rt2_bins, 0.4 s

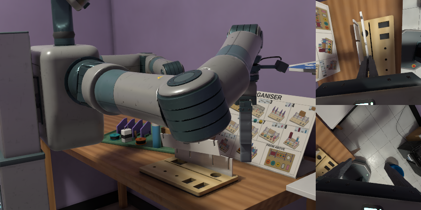R 349 -481 971, 0 0 -100, -63 -78 0, 128. L 476 -10 853, 17 -7 -98, -96 -22 -15, 5. Base. Camera -253 -1191 1269, 45 87 -20, 88 -47 -4

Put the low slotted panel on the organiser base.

0 128 128 128 128 128 128 0 126 121 104 128 128 128 255 128 128 128
